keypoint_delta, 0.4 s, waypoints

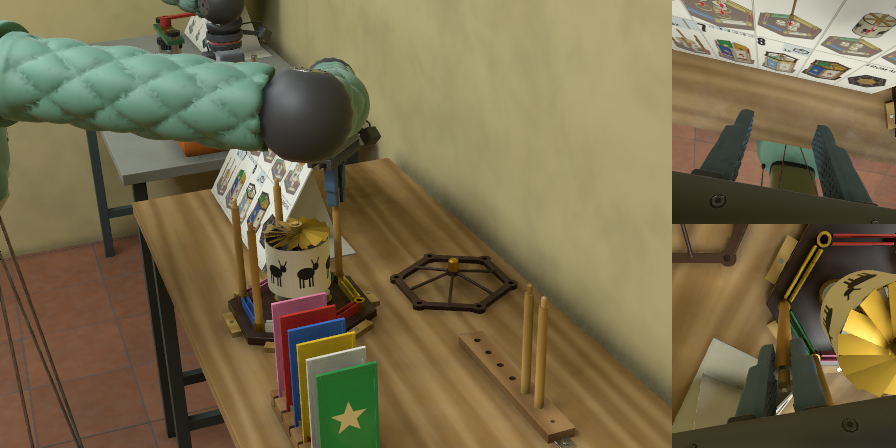R -32 734 1658, 0 100 0, -45 0 -89, 13. L -236 648 1925, 0 100 0, 33 0 -94, 50. Base. Camera 920, -2 43 90, 100 4 0

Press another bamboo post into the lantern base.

R499512500495500489507500511 L499500500501500500501500500
